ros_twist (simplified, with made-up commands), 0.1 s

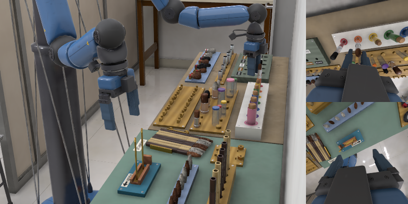R 521 -390 199, 12 0 -99, 0 -100 0, 94. L 581 359 113, 1 0 -100, -4 -100 0, 28. Base. Camera 1201 -1242 704, -52 76 -39, 83 56 -2

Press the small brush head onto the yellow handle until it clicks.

right_twist: {linear: {x: 0.000, y: 0.000, z: 0.000}, angular: {x: 0.00, y: 0.00, z: 0.00}}
right_gripper: {position: 0.094}
left_twist: {linear: {x: -0.203, y: -0.031, z: -0.022}, angular: {x: 0.00, y: 0.00, z: 0.00}}
left_gripper: {position: 0.028}
cmd_vel: {linear: {x: 0.000, y: 0.000}, angular: {z: 0.00}}
